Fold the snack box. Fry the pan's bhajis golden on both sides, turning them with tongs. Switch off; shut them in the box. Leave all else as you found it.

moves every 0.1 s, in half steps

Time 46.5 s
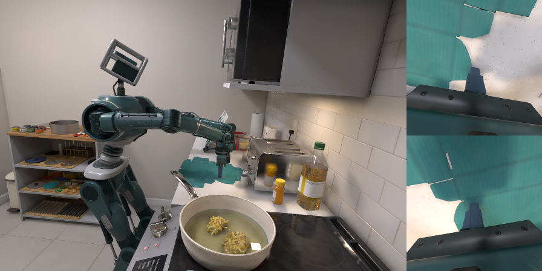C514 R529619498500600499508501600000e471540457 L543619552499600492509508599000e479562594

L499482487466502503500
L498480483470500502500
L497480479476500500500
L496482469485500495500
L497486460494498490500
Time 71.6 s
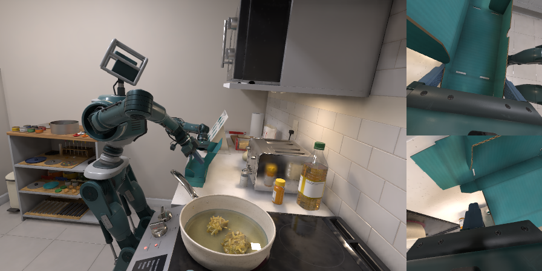C514 R505596487560579508510482598000e449521420 L501616543494579439400500510109e454579633

R512508468521494530500e462514456
R530518482521492530500e486528475
R548528498524490530500
R555534502525490531500
R548538506522488528500
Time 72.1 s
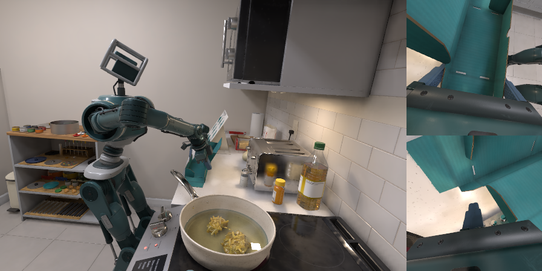C514 R515602484536588530510464593000e447528415 L501616543495579439400501509109e454579633

R524560506517490522500
R497574505510492518500
R469552501501496510500
R453518501494498502500
R446502508490500501500
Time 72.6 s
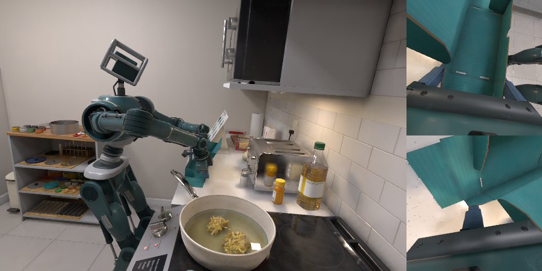C514 R510613485525591534510462592000e450536415 L501616543494579439400500510109e454579633

R449500518489500502500e500472506
R458502534489500502500e514470522
R468502549491500502500e525476534
R483504560e533486543 L500506497498498501500
R500506564e534498542
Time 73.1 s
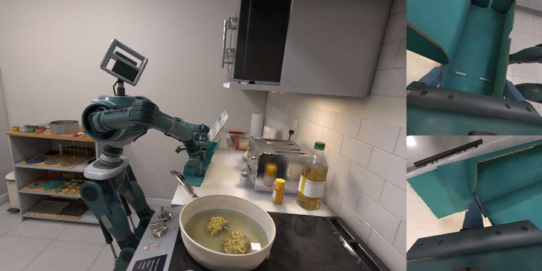C514 R503613494524593526511470595000e453529421 L501617544494579439401501511110e454579633

R519504558e533504540 L500504494
R526500554e531506542 L499504490
R520500535
R507498508
R486490483
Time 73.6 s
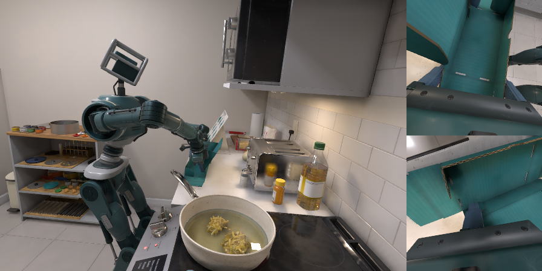C514 R506613502524593528511469595000e459530429 L501617543495579438400500509110e454579633

R474476467
R476452460
R486442454497500503500
R493460432488498511500
R496490410479496518500
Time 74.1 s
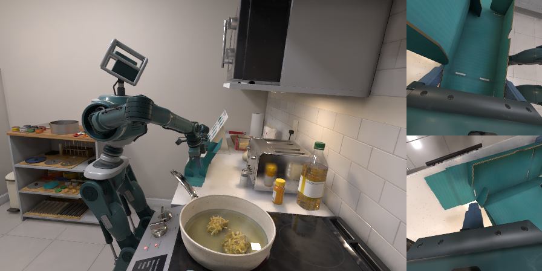C514 R501603488520595523511475596000e450526419 L501617543495579438400501509110e454579633

R497510402474496522500e487496488
R501522404472498522500e496494498
R506540413472498522500
R508550427475498520500
R504536456485498513500
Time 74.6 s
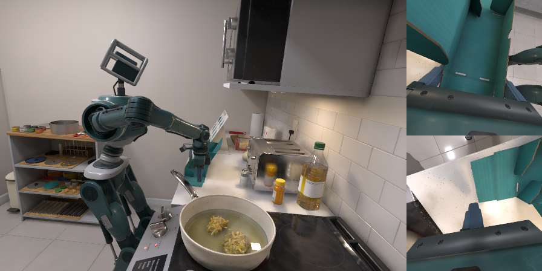C514 R502611466501600501511499599000e450527418 L501617543495579438400501509110e454579633

hold
hold
hold
hold
hold
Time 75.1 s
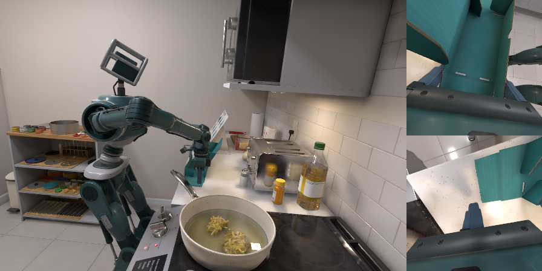C514 R502612465500600500511500599000e451528419 L501617543495579438400501509110e454579633

hold
hold
R496516501500502500500
R493530504
R491538502500504500500e505534493
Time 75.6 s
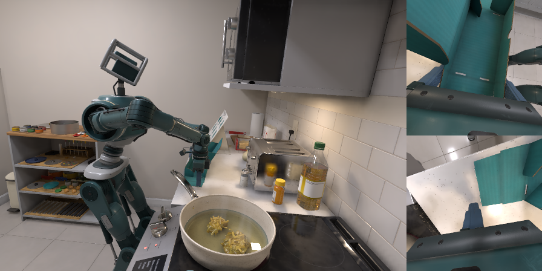C514 R501616465500600500512500599000e451529419 L501617543495579438400501509110e454579633

R493536504
R496524511
R502508517503500500500
R502498514516500497500
R502494509530500495500
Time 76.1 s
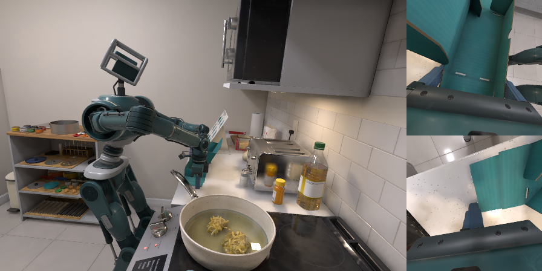C514 R500619467501600507513493599000e451534418 L501617543495579438400500509110e454579633

R501490507539500495500
R501486510540500494500
R502482514540500494500
R502480520539500495500
R504482529534500497500
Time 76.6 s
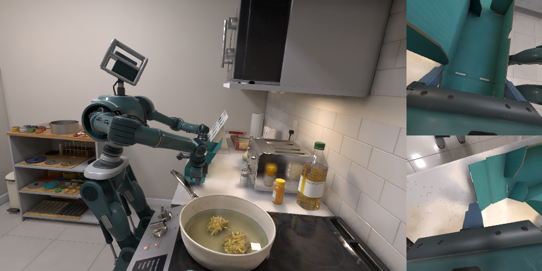C514 R501615469505592539513461591000e441541407 L501617543495579439400500509110e454579633

R505486539529498496500
R505482546521498497500
R506472543517500498500e507500505
R506462543514500498500e509492508
R506458543511500498500e509490508
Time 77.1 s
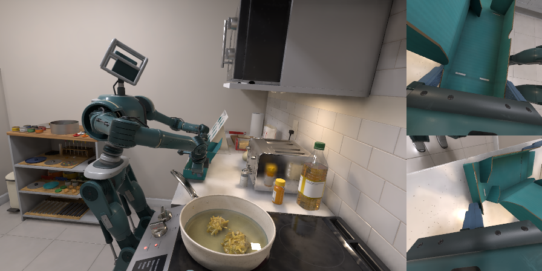C514 R502608481507584554511446583000e441542407 L501617543495579438400500509110e454579633

R504472529e504490505
hold
hold
hold
hold
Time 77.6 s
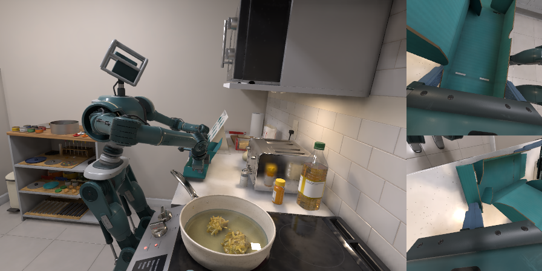C514 R502606483507583555511444582000e442541408 L501617543494578438400500509110e454579633

R503488521504500499500
R506478543507500499514
R507482550507500499500
R507498542503500500528
R505510533
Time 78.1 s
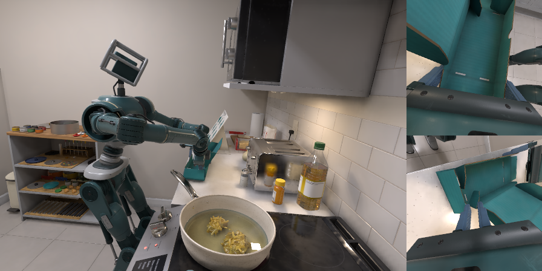C514 R504603493508581558511441580021e446541411 L501617543495579439400501509110e454579633

R504516526500500500524
R503522521
R503524519499502498505
R506520513486506496500
R508514506474508491494
